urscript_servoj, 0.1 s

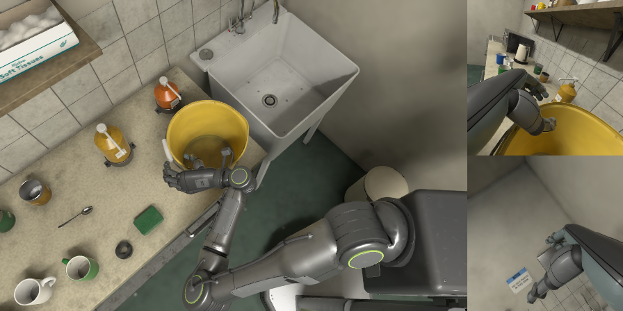R joints 78 14 97 52 -62 74, 681 59 1751, 1 100 -7, 92 2 39, 114, tips 18 -13 147, 25 124 148, 5 125 149, -15 125 145, -33 123 122. L joints -23 45 127 152 99 -28, 345 692 1078, 65 54 -54, 57 -81 -12, 52, tips 18 -20 148, 25 -89 149, 5 -91 149, -15 -91 145, -32 -90 130. Torso joints 928. Camera -52 543 2111, 38 -3 -92, 3 -100 5
servoj([1.3530, 0.2501, 1.6962, 0.8998, -1.0906, 1.2968]) # right
rq_move(0) # right
set_thumb([0.018, -0.013, 0.147]) # right
set_index([0.025, 0.124, 0.148]) # right
set_middle([0.005, 0.125, 0.149]) # right
set_ring([-0.015, 0.125, 0.145]) # right
set_little([-0.033, 0.123, 0.122]) # right
servoj([-0.4088, 0.7837, 2.2241, 2.6592, 1.7342, -0.4959]) # left
rq_move(140) # left
set_thumb([0.018, -0.020, 0.148]) # left
set_index([0.025, -0.089, 0.149]) # left
set_middle([0.005, -0.091, 0.149]) # left
set_ring([-0.015, -0.091, 0.145]) # left
set_little([-0.032, -0.090, 0.130]) # left
set_torso([0.928])

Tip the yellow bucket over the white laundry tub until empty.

servoj([-0.4095, 0.7843, 2.2099, 2.6957, 1.7196, -0.4731]) # left
rq_move(156) # left
set_thumb([0.018, -0.024, 0.148]) # left
set_index([0.025, -0.085, 0.149]) # left
set_middle([0.005, -0.086, 0.149]) # left
set_ring([-0.015, -0.086, 0.145]) # left
set_little([-0.032, -0.085, 0.130]) # left
